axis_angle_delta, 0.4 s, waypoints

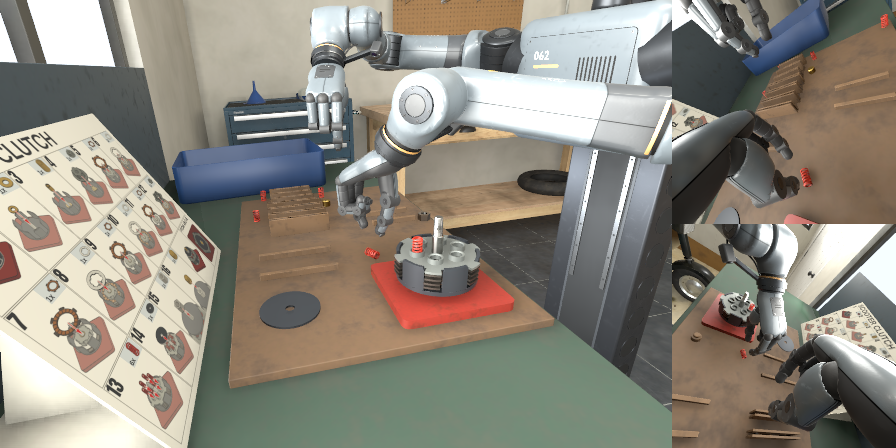R 575 -115 186, 0 0 -100, 55 84 0, 12, tips 17 27 124, 25 67 125, 6 44 75, -13 40 67. L 586 35 73, 1 0 -100, -44 90 -1, 11, tips 17 -27 123, 25 -66 124, 6 -44 74, -13 -40 66. Base. Camera 849 541 310, -35 -86 -38, -92 40 -6

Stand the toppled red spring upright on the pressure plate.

right position: 0.0 0.0 0.0; gripper: 1.2; thumb: 0.0 0.0 0.0; index: 0.0 0.0 0.0; middle: 0.0 0.0 0.0; ring: 0.0 0.0 0.0
left position: 0.0 0.0 -0.6; rotation: -0.02 0.34 0.94 0.1; gripper: 1.6; thumb: 0.0 0.4 0.0; index: 0.0 -0.2 0.1; middle: 0.0 0.0 0.0; ring: 0.0 0.0 0.1
base: 0.0 0.0 0.0
